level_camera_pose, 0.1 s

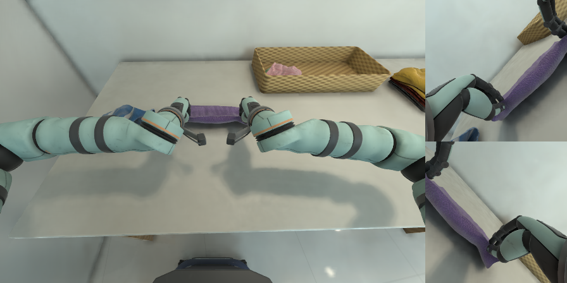R 95 348 347, -3 91 41, -5 -42 91, 1, tips 14 35 102, 17 48 105, 3 48 105. L -81 347 344, 2 91 42, -4 42 -91, 0, tips 14 -36 102, 18 -48 105, 4 -47 104. Base. Head 0 34. Camera 399, 0 81 58, 100 0 0
R524587337497591541495458591001t500500500i500500500m500500500 L480587336502591542496542409000t500500500i500500500m500500500 B500500500 E500500

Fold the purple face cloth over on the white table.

R524591332497592539495461592000t501514494i500489496m500496498 L480590331502592540496540408000t501487494i499512495m500504498
